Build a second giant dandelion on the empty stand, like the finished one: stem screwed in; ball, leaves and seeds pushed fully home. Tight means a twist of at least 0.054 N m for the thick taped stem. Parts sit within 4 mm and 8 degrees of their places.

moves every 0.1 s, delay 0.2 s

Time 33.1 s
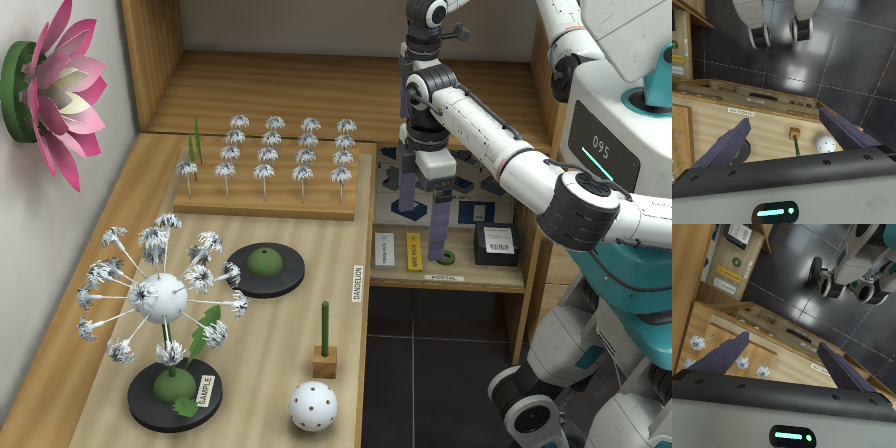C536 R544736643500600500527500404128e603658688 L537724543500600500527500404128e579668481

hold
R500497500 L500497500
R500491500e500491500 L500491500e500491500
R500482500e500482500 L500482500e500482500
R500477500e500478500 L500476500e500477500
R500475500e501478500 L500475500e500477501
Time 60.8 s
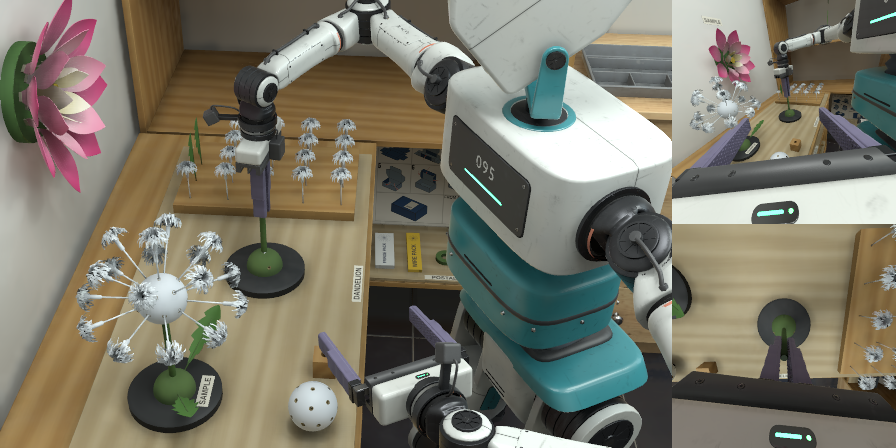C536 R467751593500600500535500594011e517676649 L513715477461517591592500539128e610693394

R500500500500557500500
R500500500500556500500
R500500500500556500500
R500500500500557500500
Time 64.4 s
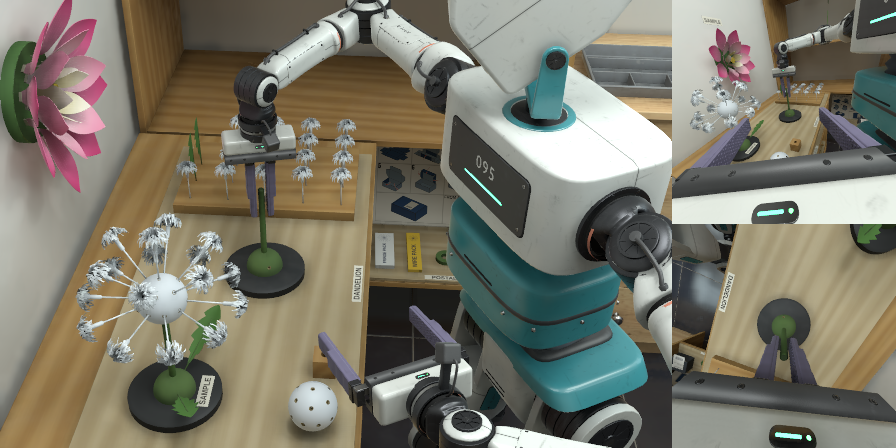C536 R467751593500600500402500480020e517676649 L513715477461517591592500539128e610693394

R500500500500448500500
R500500500500448500500
R500500500500449500500
R500500500500449500500
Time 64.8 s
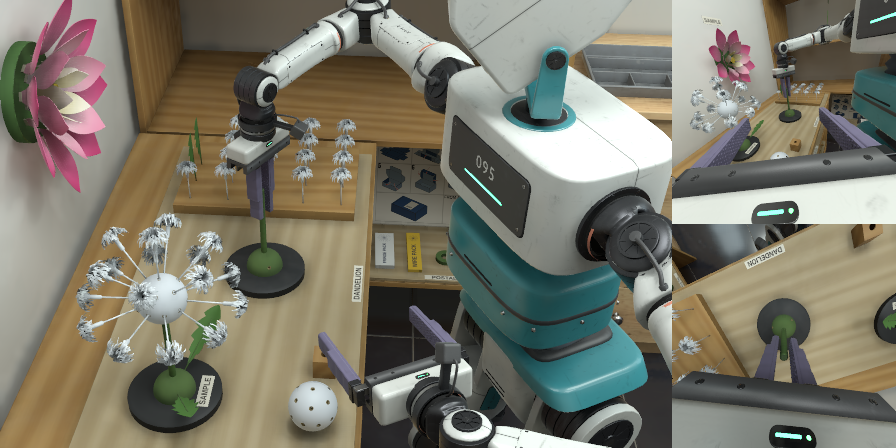C536 R467751593500600500444500417020e517676649 L513715477461517591592500539128e610693394

R500500500500448500500
R500500500500448500500
R500500500500449500500
R500500500500449500500
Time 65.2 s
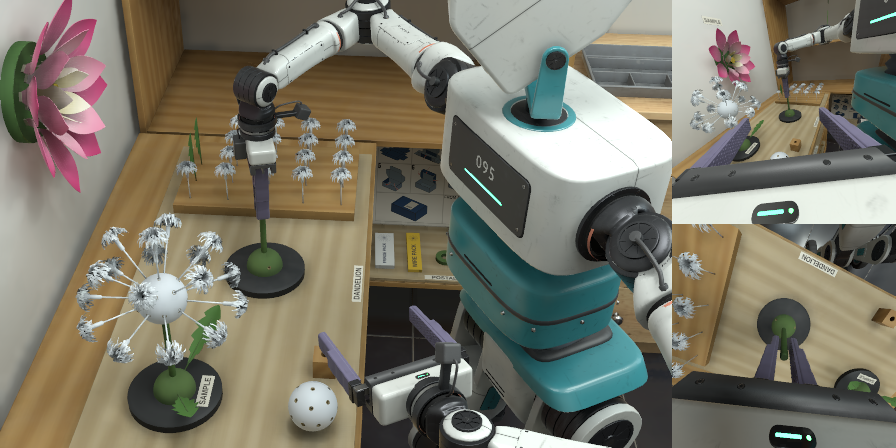C536 R467751593500600500529500404020e517676649 L513715477461517591592500539128e610693394

R500500500500450501500
R500500500500457501500
R500500500501467500488
R500500500500481500500
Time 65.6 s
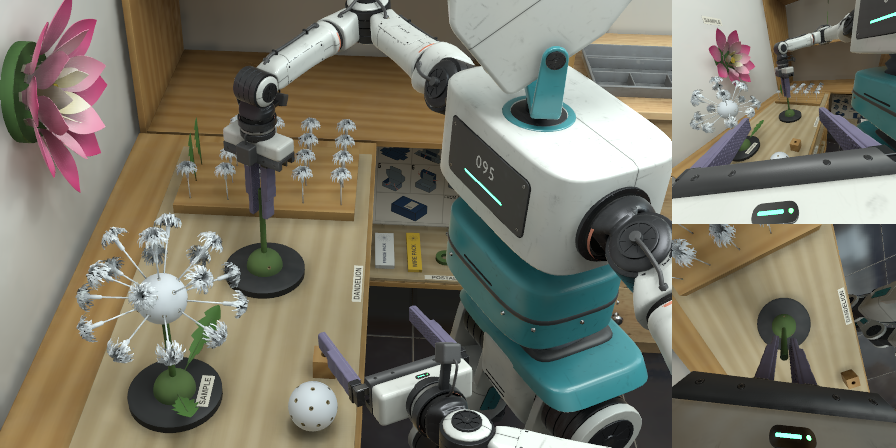C536 R467751593500600500586500450020e517676649 L513715477461517591592500539128e610693394

hold
hold
R500500501500503500500
R500500501500513500497
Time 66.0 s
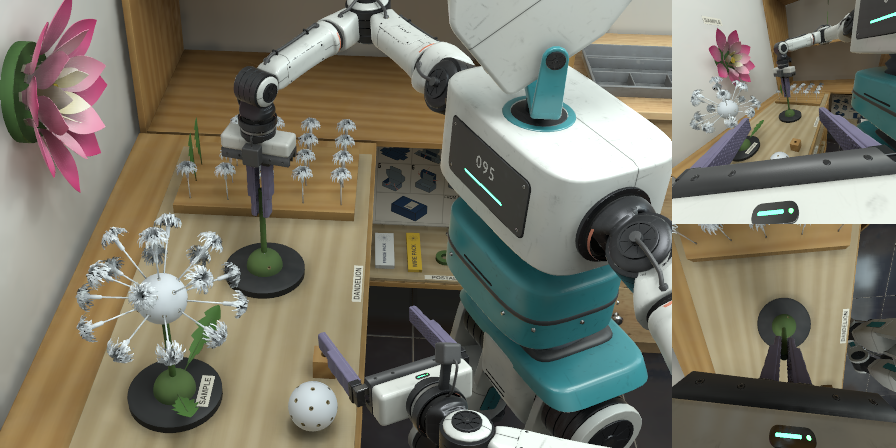C536 R467751593500600500596500472011e517676649 L513715477461517591592500539128e610693394

R500500501500526500497
R500500501500539500497
R500500501500548500497
R500500500500552500497
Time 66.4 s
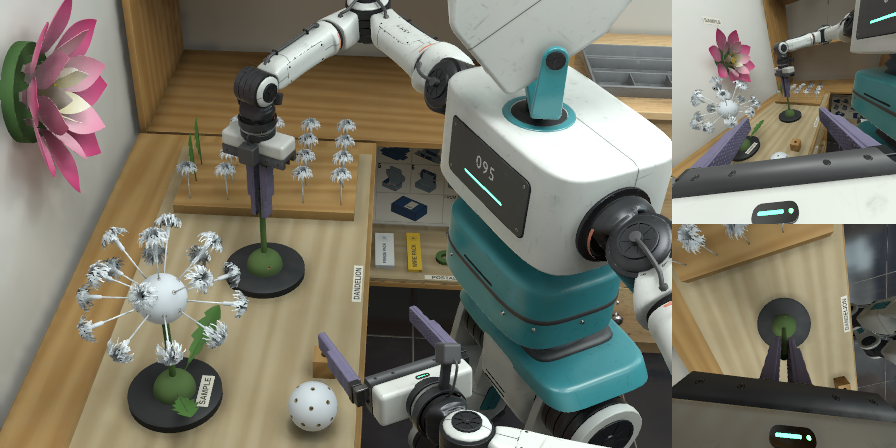C536 R467751593500600500588500453011e517675649 L513715477461517591592500539128e610693394

R501500500500552500497
R501500500500552500497
R501500500500552500497
R501500500500552500497
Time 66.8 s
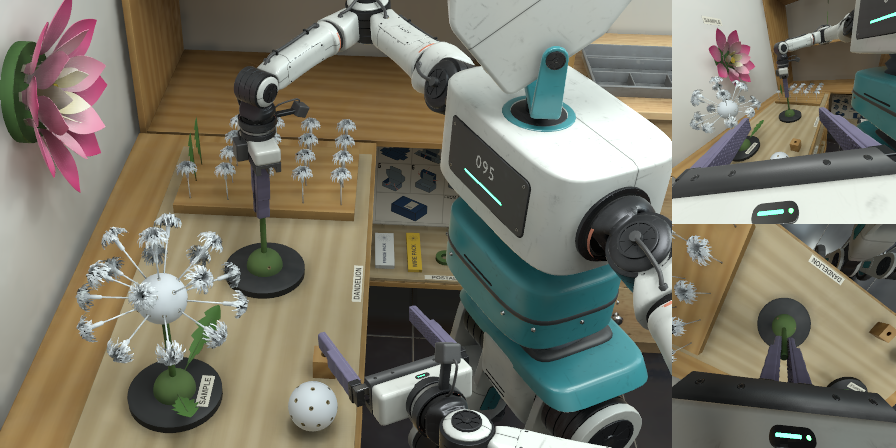C536 R467751593499600500524500403011e517676649 L513715477461517591592500539128e609693394

R501500500500551500504
R501500500500551500500
R501500500500552500500
R501500500500552500500
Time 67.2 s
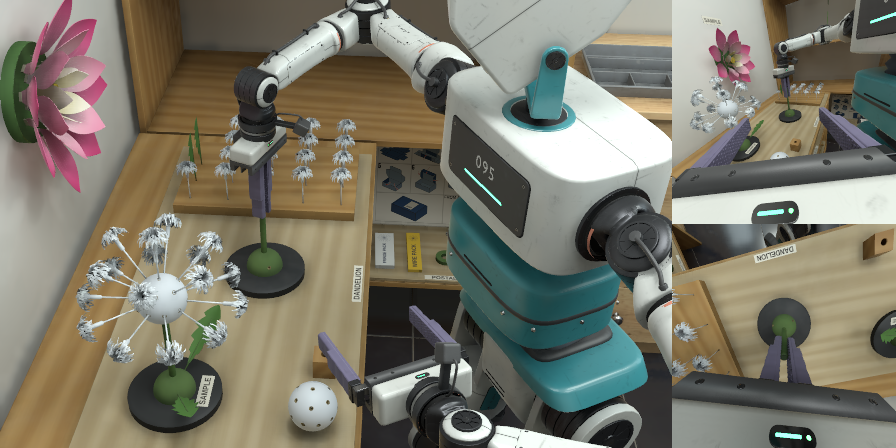C536 R467751593499600500448500414011e517676649 L513715477461517591592500539128e609693394

R500499500500552500500
R500499500500552500500
R500500500500551500500
R500500500500544500500
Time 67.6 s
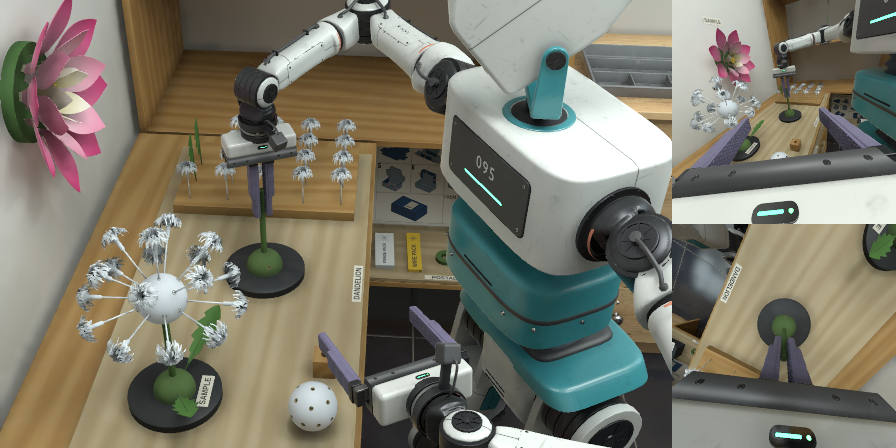C536 R467751593500600500403500475012e517676648 L513715477461517591592500539128e610693394

R500500501500534500500
R500500501500519500500
hold
hold
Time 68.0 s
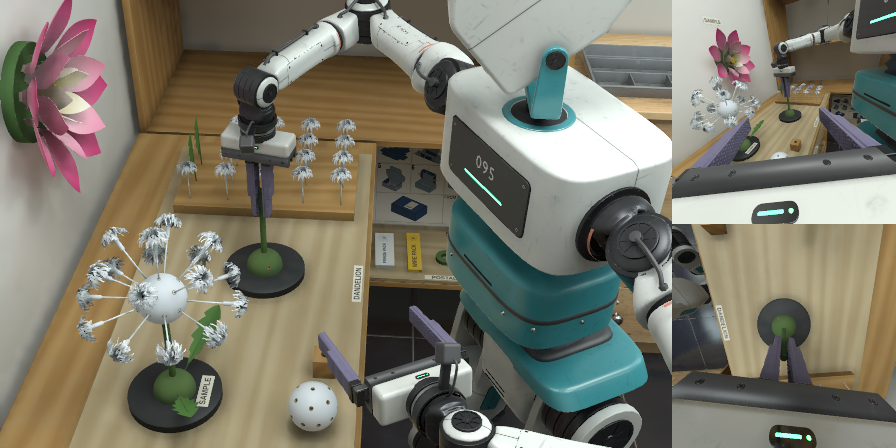C536 R467751593500600500404500529011e517676648 L513715477461517591592500539128e610693394

R500500500500501500519
hold
hold
hold
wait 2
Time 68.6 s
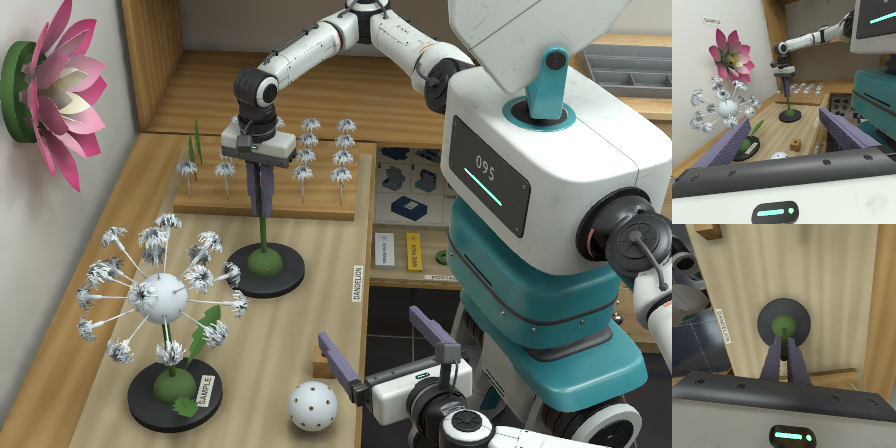C536 R467751593500600500406500535011e517676648 L513715477461517591592500539128e610693394

hold
hold
R500498500
R500492500
R500485500
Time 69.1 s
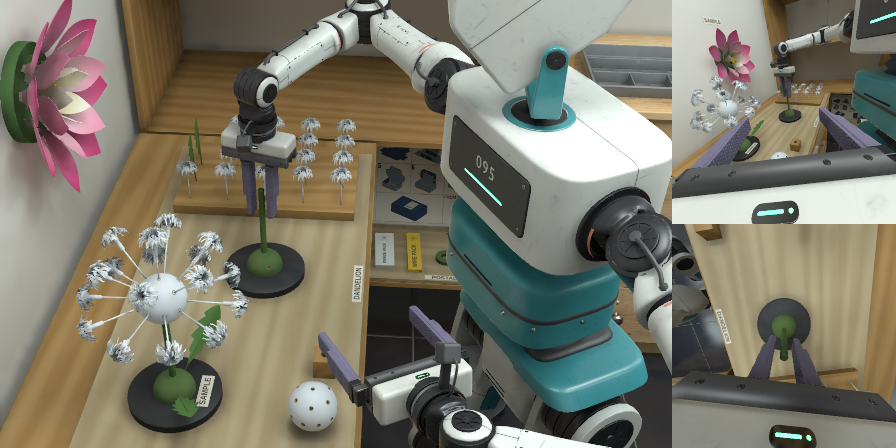C536 R467751593500600500406500535030e517676648 L513715477461517591592500539128e610693394

R500481500
R500480499500499500500
R500483496499497499500
R500489491498493498503
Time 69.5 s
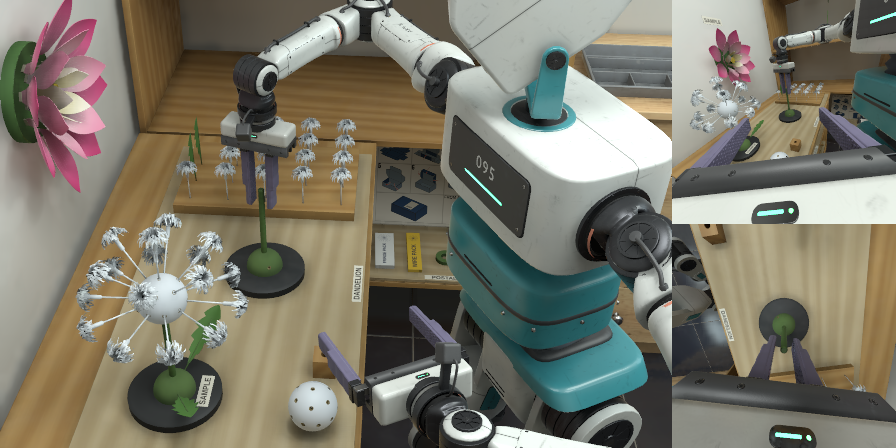C536 R467744593500600500406500535030e518675649 L513715477461517591592500539128e610693394

R500501482496484498500
R501513472494476497510e484522491
R506521465493470496500e483526488
R509524460492466497513e483531485
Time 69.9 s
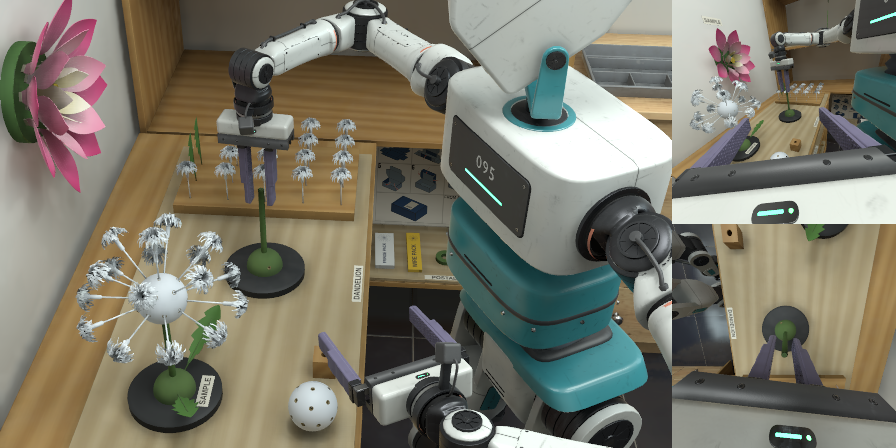C536 R467741589502600497403502522030e515679647 L513715477461517591592500539128e610693394

R514524459492464498500e485529485
R516520459492464500509e485529481
R518516459493465501500e485528479
R521514459493465501509
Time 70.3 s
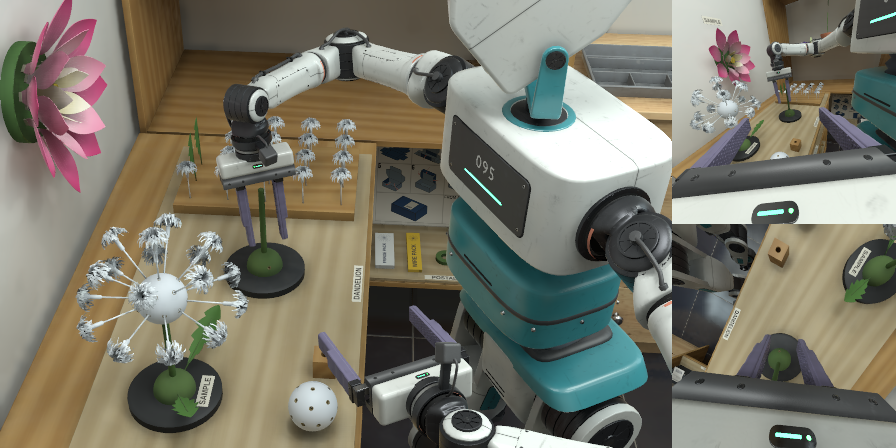C536 R471752570511599488406506466058e507692641 L513715477461517591592500539128e610693394

R521511460494464502500
R522508460495464503509
R521506459495464503500
R521505458495464503508
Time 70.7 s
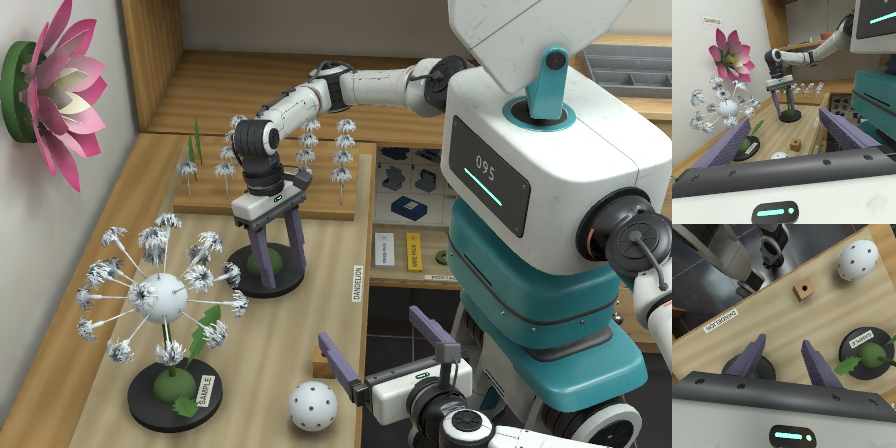C536 R479757554516598486433500426067e501704631 L513715477461517591592500539128e610693394

R519503458496465504500
R518502458497465506508
R515501457497465506500e479499456
R513501456498464506506e479493454
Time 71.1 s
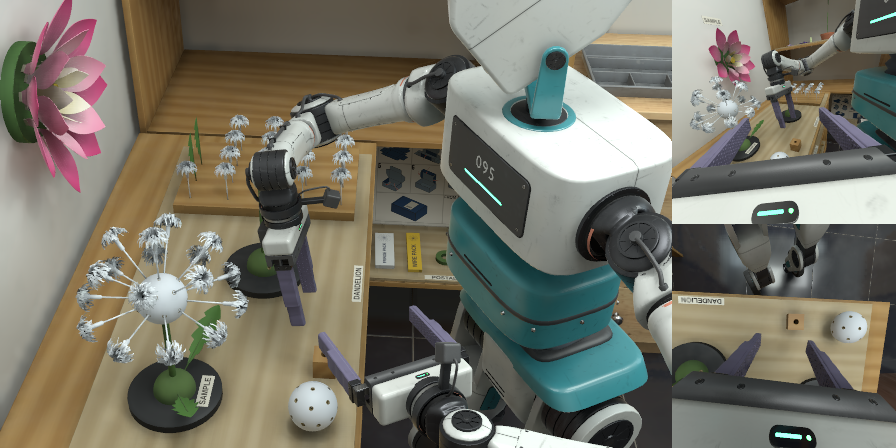C536 R489760534517598490488492401092e493713614 L513715477461517591592500539128e610693394

R509501455499464507500e480487451
R506501454499465508504e484487449
R501503453499466508500
R498509453500467507500
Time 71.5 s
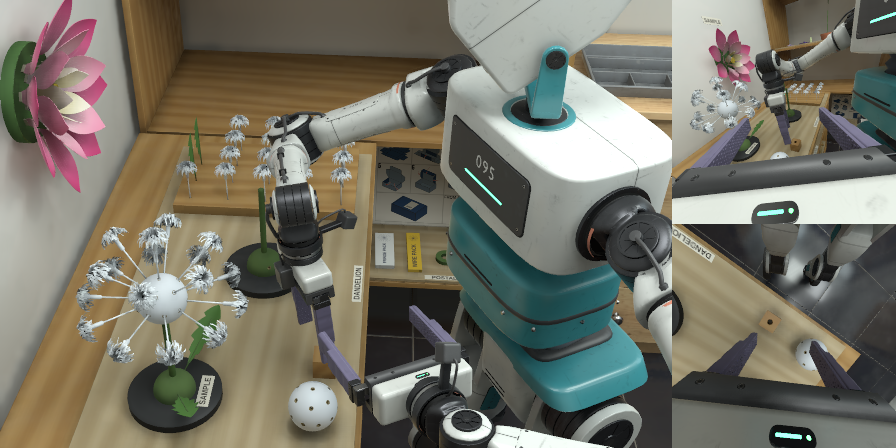C536 R494760514511599496543492410102e484711593 L513715477461517591592500539128e609693394

R496517462501473506500
R495525474500482505500
R496532487499492503500
R499534496499498501500
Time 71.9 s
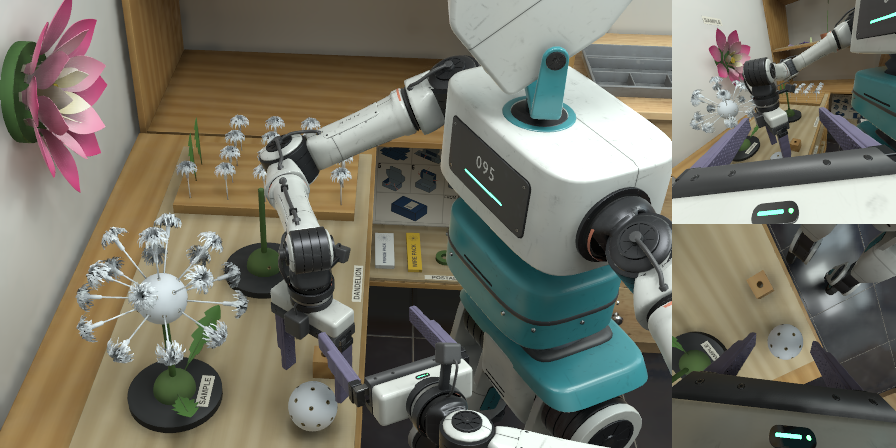C536 R493764497503600500576498435102e482708571 L513715477461517591592500539128e609693394

R500529500
R500520500
R500510501
hold
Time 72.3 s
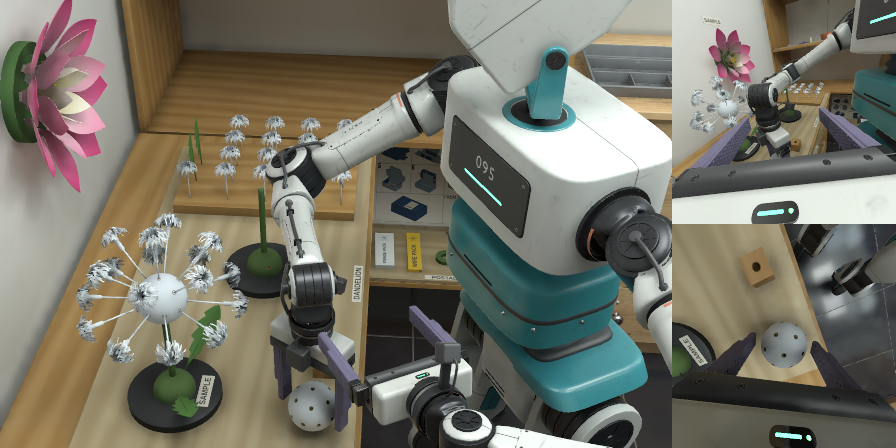C536 R493779494500600500581500442102e485713568 L513715477461517591592500539128e610693394

hold
R500500500
R500500500500500500468
hold
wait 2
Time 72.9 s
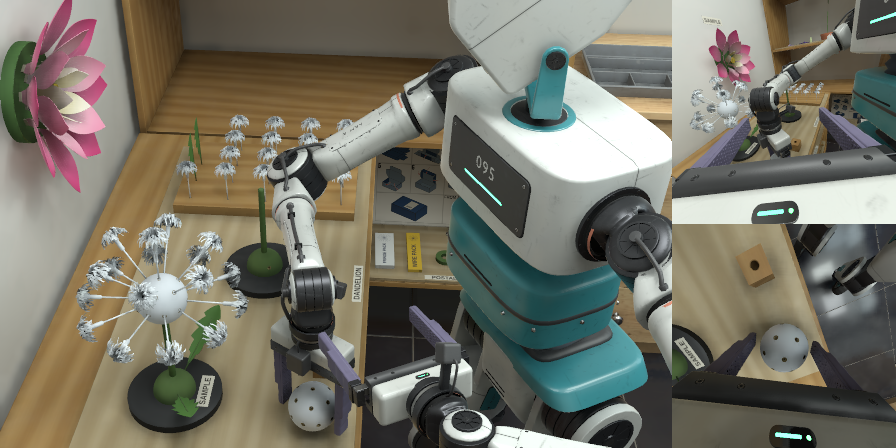C536 R492780494500600500581500441102e485714569 L513715477461517591592500539128e610693394

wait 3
R500500500500500500493
hold
hold
R500492500
R500483500
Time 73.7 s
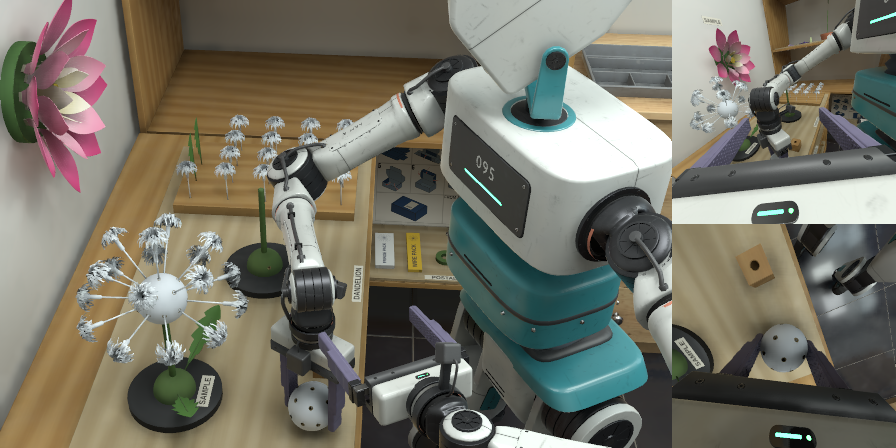C536 R492780494500600500581500441077e485714569 L513715477461517591592500539128e610693394

R500475501
R499470506
R497467520501500500500e490483514
R494467536502500499500
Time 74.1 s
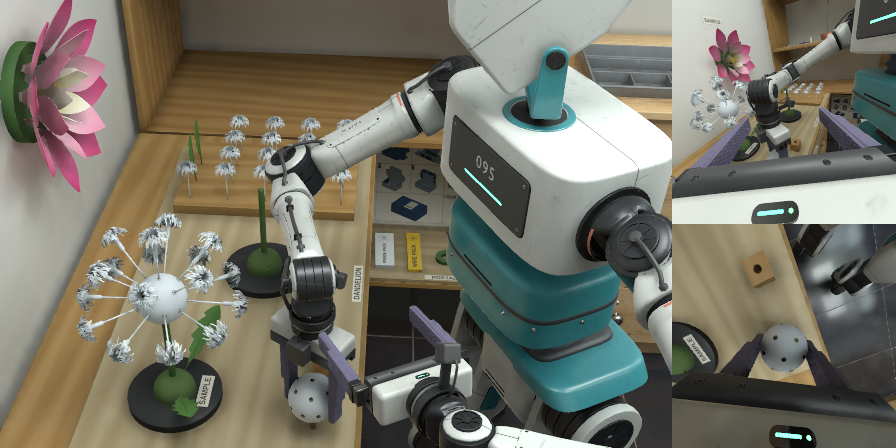C536 R492774494500600500581500441077e484712569 L513715477461517591592500539128e610693394

R491472549503500499500e489476542
R488478557503500499500e493475551
R485481560503501499500e499478555
R483483561503501498500
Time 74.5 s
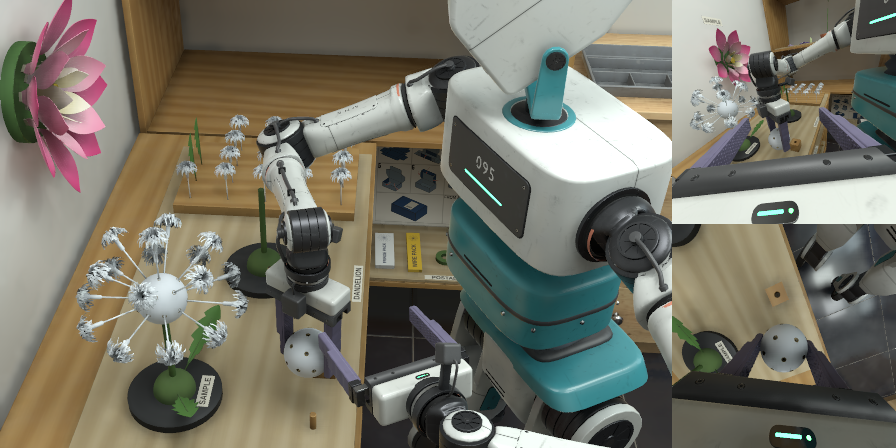C536 R490760508500600501581501441077e479703581 L513715477462517591592500539128e610693394

R480485560
R478485559502500499500
R477484558
R476482557
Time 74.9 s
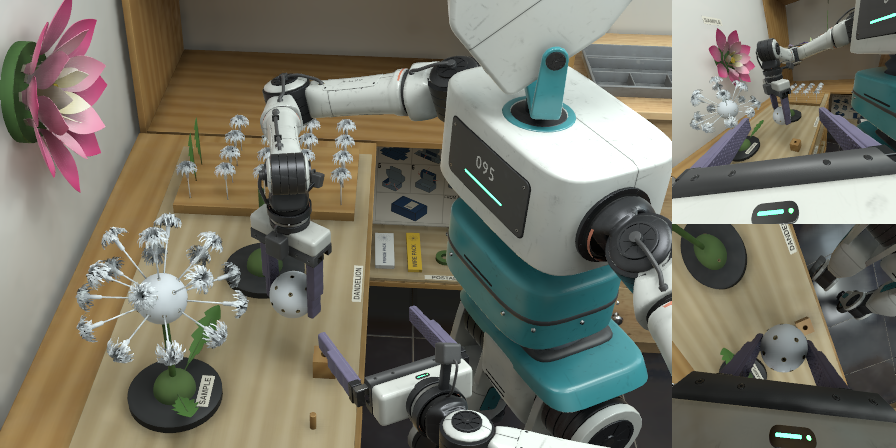C536 R483752534501600504581501441077e482695606 L513715477461517591592500539128e610693394

R478480556500500500500
R481476555499500500500
R484472554498500500500
R488469553499500501500
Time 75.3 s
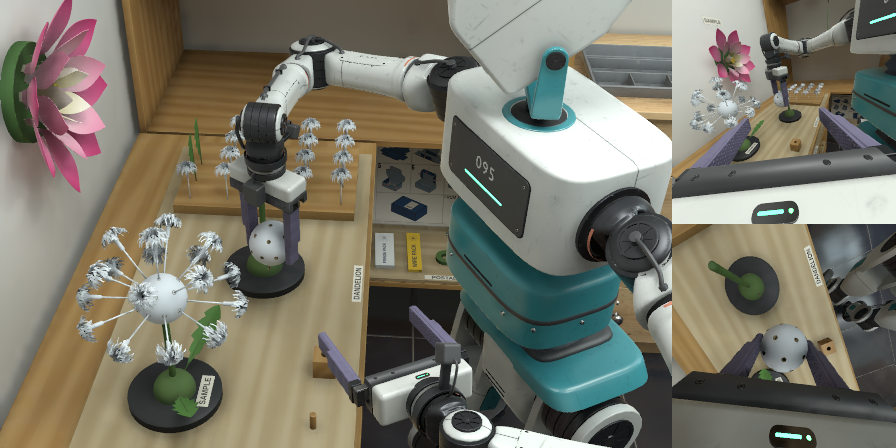C536 R473744560502600504581501441077e493687628 L513715477461517591592500539128e610693394

R492469550499500501500
R495471545499500501500
R497482533499500501500
R499494521
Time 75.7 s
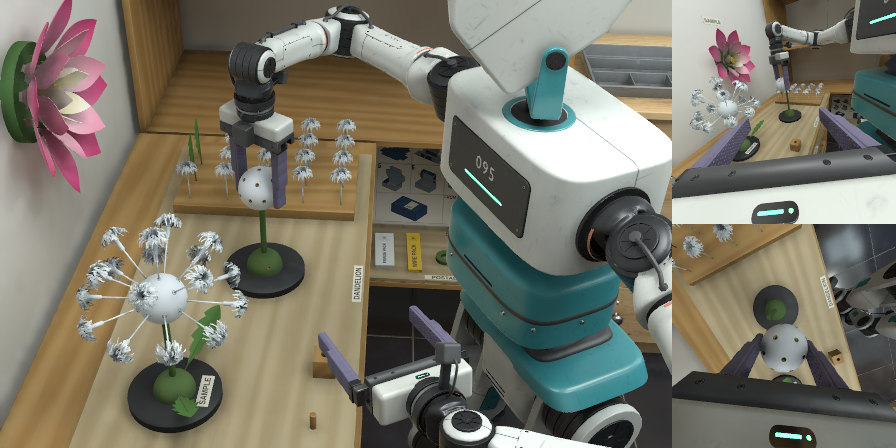C536 R468733580501600501581500441077e508679643 L513715477462517591592500539128e610693394

R500504510
R500510503
R500512500
R500510499
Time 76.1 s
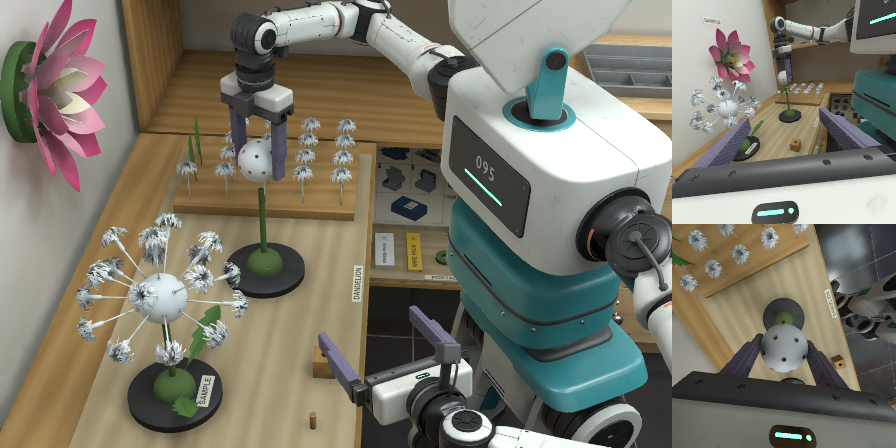C536 R467727593500600500581500441077e516676648 L513715477461517591592500539128e610693393

hold
hold
R500500500
hold
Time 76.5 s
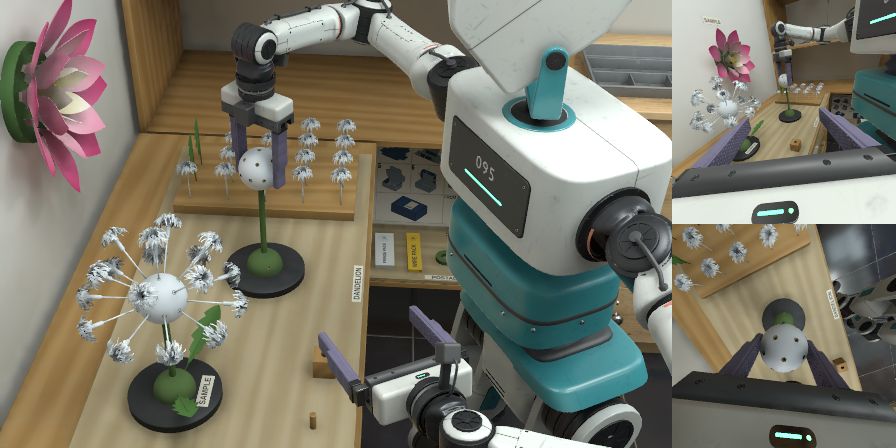C536 R467731593500600500581500441078e517676648 L513715477461517591592500539128e610693393

hold
R499502500
R499504501
R500506501499500500500
R500507500
R500508500
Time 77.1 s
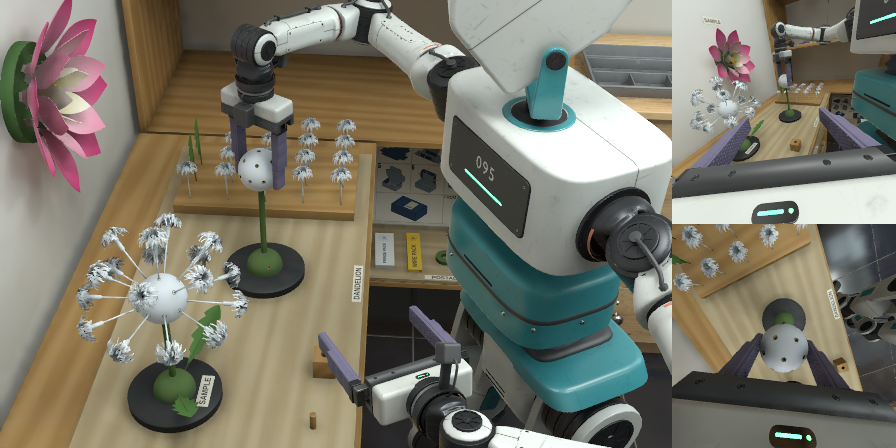C536 R467731593500600500581500441078e517676648 L513715477461517591592500539128e610693393

R500508500
R500506500
hold
hold
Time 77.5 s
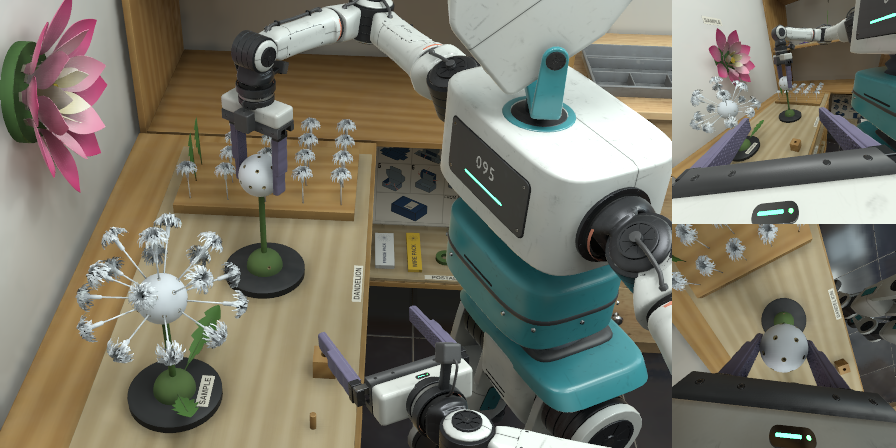C536 R467735593500600499581500441078e518676649 L513715477461517591592500539128e610693393

hold
R500505500
R500510500
R500512500
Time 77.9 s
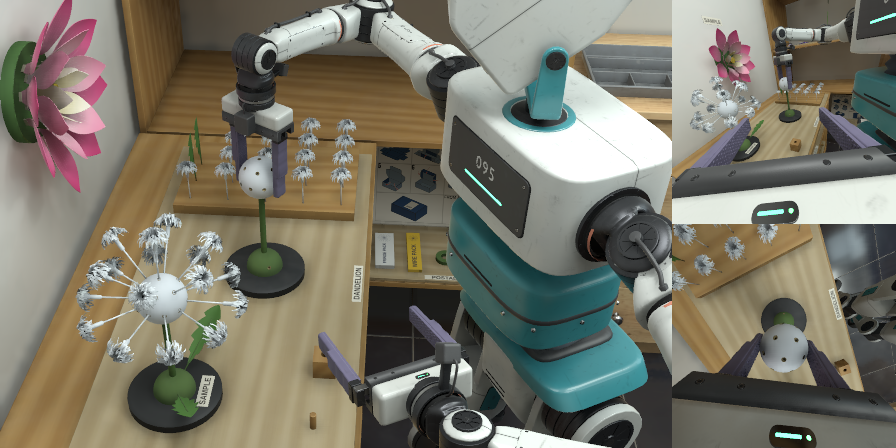C536 R467736593500600499581500441078e518676649 L513715477461517591592500539128e610693393

R500515500
R500519500
R500522500
R500523501500499499500
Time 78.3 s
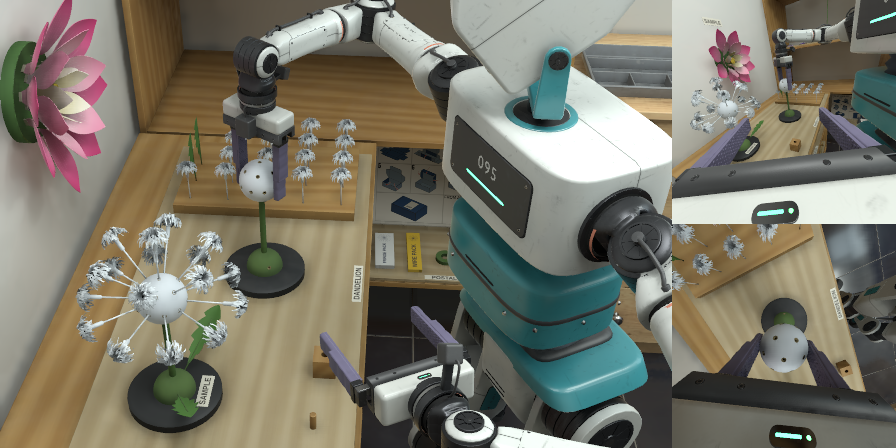C536 R467737593499600499581501441079e518676649 L513715477461517591592500539128e610693394

R501521501
R501515501
R501509501
R501504501
